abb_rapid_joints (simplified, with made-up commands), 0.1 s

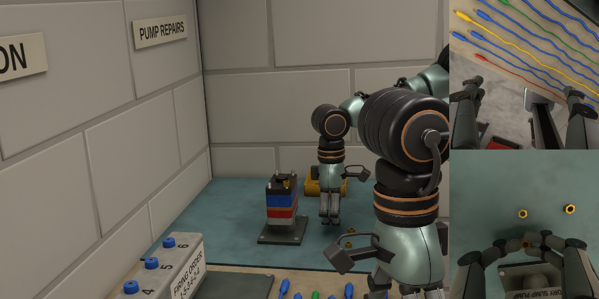R joints -5 24 82 24 -78 -62, 379 -396 23, 0 0 -100, 52 86 0, 3, tips 0 -12 129, 12 8 130, -12 8 130. L joints 24 0 77 0 -101 90, 545 237 162, 0 0 -100, 0 -100 0, 126, tips 0 75 145, 12 -74 147, -12 -74 147. Torso joints 897. Base. Camera 789 687 521, -15 -95 -26, -98 18 -8
T_ROB_R: MoveAbsJ [-4.7,23.6,81.9,24.1,-77.9,-62.2], v10, fine, tool0;
T_ROB_R: g_MoveTo 3.0;
T_ROB_R: Set_thumb [0.0,-12.0,128.6];
T_ROB_R: Set_index [11.5,8.2,130.3];
T_ROB_R: Set_middle [-11.5,8.0,130.2];
T_ROB_L: MoveAbsJ [24.0,-0.1,77.2,-0.1,-101.2,90.0], v10, fine, tool0;
T_ROB_L: g_MoveTo 126.1;
T_ROB_L: Set_thumb [0.0,75.1,145.4];
T_ROB_L: Set_index [11.5,-74.1,146.5];
T_ROB_L: Set_middle [-11.5,-74.1,146.5];
Set_torso [897.2];
Set_base [0.0,0.0,0.0];

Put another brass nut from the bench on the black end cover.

T_ROB_R: MoveAbsJ [-5.5,27.5,89.4,27.5,-84.1,-56.7], v300, fine, tool0;
T_ROB_R: g_MoveTo 0.4;
T_ROB_R: Set_thumb [0.0,-9.5,127.9];
T_ROB_R: Set_index [11.5,6.5,129.2];
T_ROB_R: Set_middle [-11.5,6.1,129.1];
T_ROB_L: MoveAbsJ [24.0,-0.1,77.2,-0.2,-101.2,90.0], v10, fine, tool0;
Set_base [0.0,-0.1,0.0];
